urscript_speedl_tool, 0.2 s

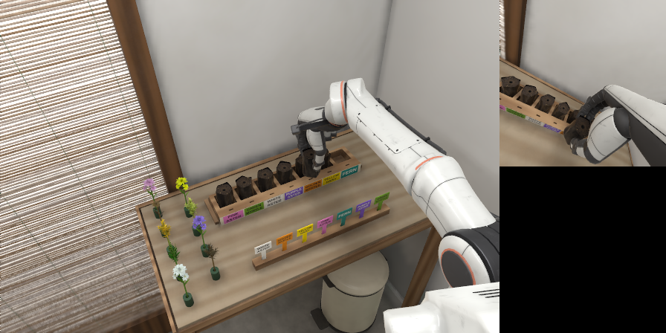R 115 736 806, 0 100 -2, -25 1 97, 42, tips 22 34 177, 33 97 178, 9 96 178, -15 61 79, -31 59 72. Base. Camera 918, -5 68 73, 100 8 0

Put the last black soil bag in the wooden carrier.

speedl(in_tool([-0.185, 0.142, -0.001, 0.02, 0.00, -0.21]), a=5)
rq_move(205)
set_thumb([0.000, 0.000, 0.000])
set_index([0.000, 0.000, 0.000])
set_middle([0.000, 0.000, 0.000])
set_ring([0.000, 0.000, 0.000])
set_little([0.000, 0.000, 0.000])
set_base([0.000, 0.000, 0.00])
